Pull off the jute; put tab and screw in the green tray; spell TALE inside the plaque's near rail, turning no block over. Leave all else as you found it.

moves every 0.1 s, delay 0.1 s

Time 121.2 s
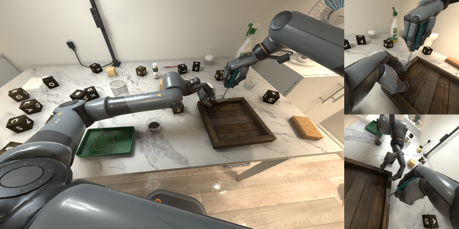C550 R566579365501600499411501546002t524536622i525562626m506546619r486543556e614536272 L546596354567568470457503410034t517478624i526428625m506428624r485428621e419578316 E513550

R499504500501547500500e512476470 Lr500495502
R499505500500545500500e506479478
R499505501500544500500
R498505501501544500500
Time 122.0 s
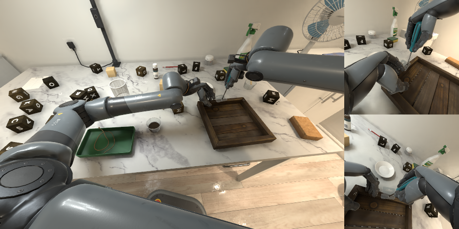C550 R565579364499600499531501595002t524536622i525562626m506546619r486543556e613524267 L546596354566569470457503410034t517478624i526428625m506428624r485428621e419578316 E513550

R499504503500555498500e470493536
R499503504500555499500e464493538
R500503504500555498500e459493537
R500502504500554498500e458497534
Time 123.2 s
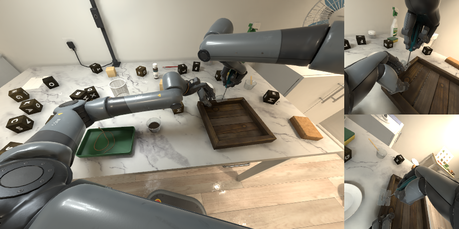C550 R564580365500600500600500493001t524536622i525562626m506546619r486543556e587520290 L547596353567568470457503410034t517478624i526428625m506428624r485428621e419578316 E513550

R500505501500493500500
R499507500499484499500
R499507499499469500500
R500507499499456500500
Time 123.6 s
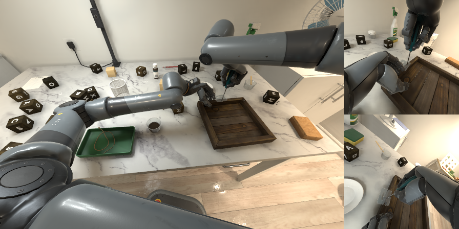C550 R563580365500600500599500510001t525536622i525562626m506545619r486543556e589520289 L547597353567568470457503410034t517478624i526428625m506428624r485427621e419578316 E513550

R502507499499450500500
R502508499498448501500
R502508499498447501500
R503508500499447501500
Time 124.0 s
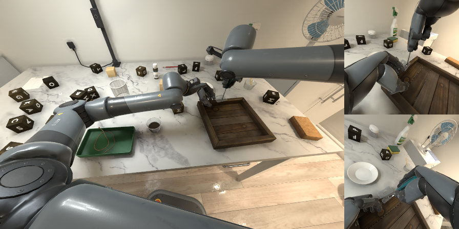C550 R564580364500600500559500581001t525536622i525562626m506545619r486543556e608521273 L547597353567568470457503410034t517478624i526428625m506428624r485427621e419578316 E513550

R503508500499447501500 Lr500496502
R503508501499447501500
R503508501499448501500
R504508502499448501500
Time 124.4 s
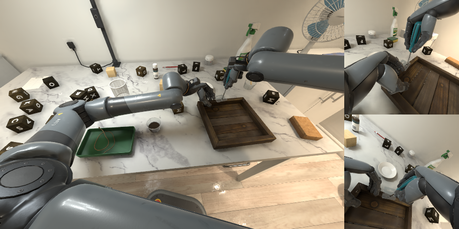C550 R564580363500600500485500599001t525536622i525562626m506545618r486543556e616525263 L546597354567568470457503410034t517478624i526428625m506428624r485427621e419578316 E513550

R504508503499448501500
R504508504499448500500
R503508504499447500500
R501508504499447501500
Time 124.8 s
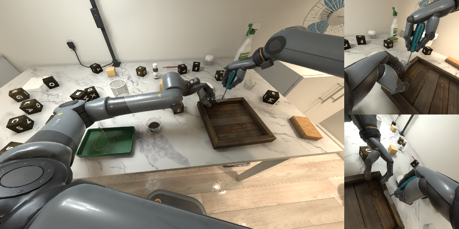C550 R566580364502600500420501560001t525536622i525562626m506545619r486543556e615531268 L546597354567569470457503410034t517478624i526428625m506428624r485427621e419578316 E513550

R501507504499447501500
R500507505499447501500 Lr500496502
R500507505499450501500
R499507504499459500500
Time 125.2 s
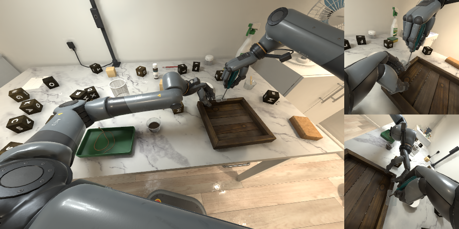C550 R566580365500600501401500488001t525536622i525562626m506545619r486543556e603539285 L546597354567569470457503410034t517478624i526428625m506428624r485428621e419578316 E513550

R499507503499470500500
R499507503499484500500
R499507502499494500500
R500507502
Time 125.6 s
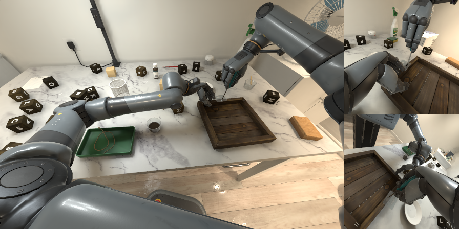C550 R565580365501600500408501461001t525536622i525562626m506545619r486543556e595540292 L546597354567569470457503410034t517478624i526428625m506428624r485428621e419578316 E513550

hold
hold
R502502503500508501500
R503502503500518501500
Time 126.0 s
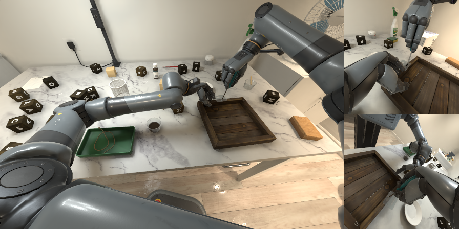C550 R566580365501600500406501466001t525536622i525562626m506545619r486543556e596540291 L547596353567568470457503410034t517478624i526428625m506428624r485428621e419578316 E513550

R503503502500533501500
R502503501500547501500e542494461
R502503499500553501500 Lr500495501
R501503499500553501500
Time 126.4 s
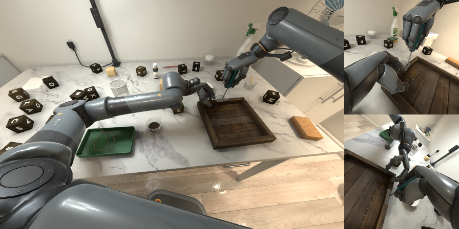C550 R566580365500600499404501527002t524536622i525562626m506546619r486543556e611538277 L546597354567569470457503410034t517478624i526428625m506428624r485428621e419578316 E513550

R499504500500551500500e522482462
R499504500501548500500e513476468
R499504500501545500500e507479476
R499504500500544500500e503487486
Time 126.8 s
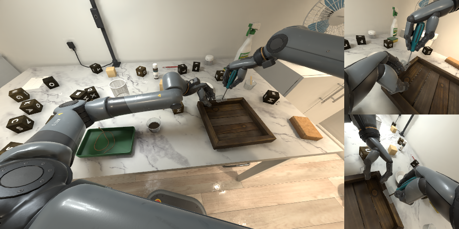C550 R566579364500600499439501579002t524536622i525562626m506546619r486543556e617531266 L546597354567568470457503410034t517478624i526428625m506428624r485428621e419578316 E513550

R499504501500545500500e499490495
R498504502500547500500
R498504502500549499500
R499504503500551499500
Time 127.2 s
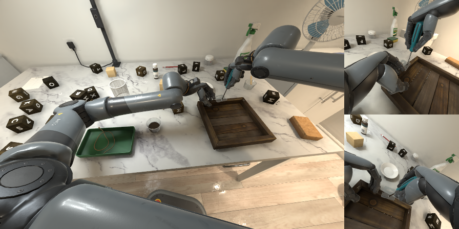C550 R565579364499600499512501599002t524536622i525562626m506546619r486543556e615526265 L546597354567569470457503410034t517478624i526428625m506428624r485428621e419578316 E513550

R499503503500554499500e477493531
R499503503500555498500
R499503504500555498500e463490537
R499502504500555498500e458491536
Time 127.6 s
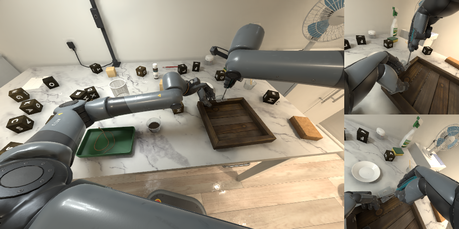C550 R564580364498600500580502560001t524536622i525562626m506545619r486543556e604522279 L547597353567568470457503410034t517478624i526428625m506428624r485428621e419578316 E513550

R500502504499553498500e458497534
R500502503499544498500e462496526
R501501502499533498500e468491516
R501501502500518499500
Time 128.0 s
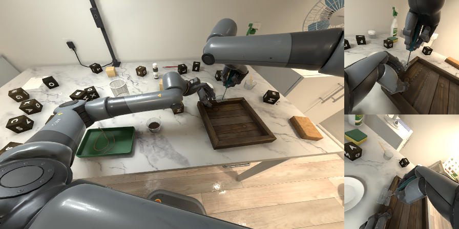C550 R564580364499600500600501498001t524536622i525562626m506546619r486543556e588520289 L547597353567568470457503410034t517478624i526428625m506428624r485428621e419578316 E513550

R501501502500506499500t498514495i499485495 Lr500495502
Rt498511496i499486495m500501500
Rt498509497i499487496m500502501
hold
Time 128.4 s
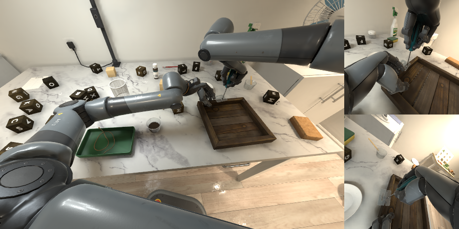C550 R564580365499600500600501493002t524536622i525562626m506546619r486543556e587520290 L546597353567568470457503410034t517478624i526428625m506428624r485428621e419578316 E513550

R500505501500493499500
R498508499499484499500
R499510499499470500500t498511496i499487495m500502501 Lr500494502
R501509499499456500500t498514495i499485494m500501500
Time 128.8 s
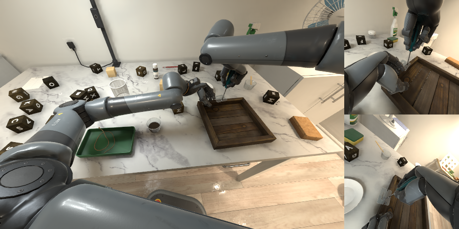C550 R563580365500600501598500517002t525536622i525562626m506545618r486543556e592519287 L547597353567568470457503410034t517478624i526428625m506428624r485427621e419578316 E513550

R502508498498450500500t498516494i499484494m500501500
R502508499498448501500
R503508500498448501500
R503508500498448501500
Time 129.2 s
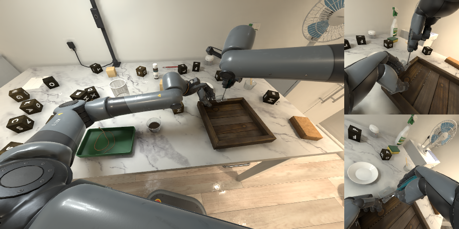C550 R564580364500600500560500580001t525536622i525562625m506545618r486543556e607520274 L546597354567568470457503410034t517478624i526428625m506428624r485427621e419578316 E513550

R503508500499447501500 Lr500495501
R503508500499447501500
R504507501499447501500
R504507502499448501500
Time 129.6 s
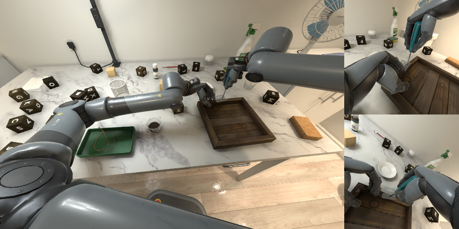C550 R564580363501600500485500599001t525536622i525562625m506545618r486543556e616525263 L546597354567568470457503410034t517478624i526428625m506428624r485427621e419578316 E513550

R504508503499448501500 Lr500496502
R504508504499448501500
R503507504499447501500
R502507505499447501500
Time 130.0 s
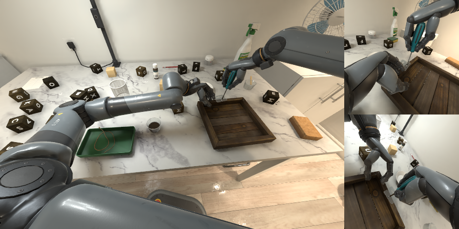C550 R566580364501600500421501561001t525536622i525562625m506545618r486543556e615531268 L546597354567569470457503410034t517478624i526428625m506428624r485427621e419578316 E513550

R501507505499447501500 Lr500496501
R500507505499447501500
R499506505499450501500
R498506504499458500500
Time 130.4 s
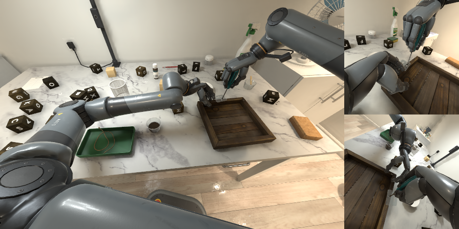C550 R566580365500600500401500489001t525536622i525562625m506545618r486543556e603539286 L546597354567569470457503410034t517478624i526428625m506428624r485428621e419578316 E513550

R498506503499469500500
R499506502500484500500
hold
hold
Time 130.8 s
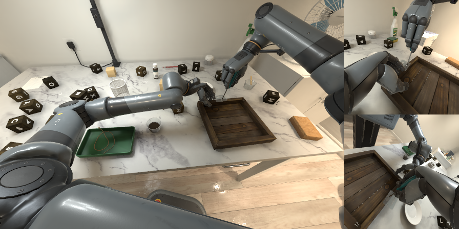C550 R566580365501600500407501462001t525536622i525562625m506545618r486543556e595540292 L546597354567569470457503410034t517478624i526428625m506428624r485428621e419578316 E513550

R499506502499499501500
hold
hold
R502502503500508501500
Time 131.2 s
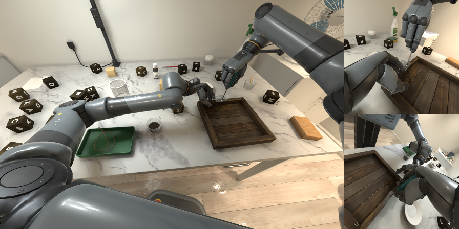C550 R565580365501600500408501462001t525536622i525562625m506545618r486543556e595540292 L546597354567569470457503410034t517478624i526428625m506428624r485428621e419578316 E513550

R503501504500518502500
R503502502500533502500
R502503500500546501500e542494461
R501503499500553500500 Lr500496502
